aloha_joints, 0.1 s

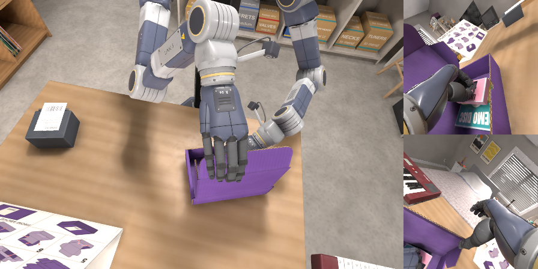R joints 3 68 -32 90 14 -97 28, 607 -42 1086, 30 3 -95, 94 12 30, 84, tips 15 -2 125, 21 97 125, 4 95 125, -12 95 122, -28 100 105. L joints 37 38 -68 88 67 -51 -37, 518 -8 820, 17 -32 -93, -42 83 -36, 0, tips 14 -48 122, 21 -54 126, 4 -50 125, -13 -51 122, -28 -53 109. Torso joints 516. Base. Camera 786 -120 1475, -50 6 -86, 3 100 5
[0.643, 0.669, -1.189, 1.530, 1.176, -0.890, -0.650, 0.00, 0.014, -0.048, 0.122, 0.021, -0.054, 0.126, 0.004, -0.050, 0.125, -0.013, -0.051, 0.122, -0.028, -0.053, 0.109, 0.046, 1.180, -0.555, 1.567, 0.239, -1.687, 0.482, 0.87, 0.015, -0.002, 0.125, 0.021, 0.097, 0.125, 0.004, 0.095, 0.125, -0.012, 0.095, 0.122, -0.028, 0.100, 0.105, 0.516, 0.000, 0.000, 0.000]

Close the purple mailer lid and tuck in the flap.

[0.639, 0.667, -1.192, 1.518, 1.175, -0.888, -0.656, 0.00, 0.017, -0.061, 0.116, 0.020, -0.041, 0.121, 0.005, -0.046, 0.122, -0.013, -0.051, 0.122, -0.027, -0.053, 0.109, -0.020, 1.327, -0.501, 1.233, 0.332, -1.700, 0.413, 0.82, 0.015, 0.000, 0.124, 0.021, 0.092, 0.125, 0.004, 0.092, 0.125, -0.012, 0.093, 0.122, -0.028, 0.096, 0.106, 0.516, 0.000, 0.000, 0.000]
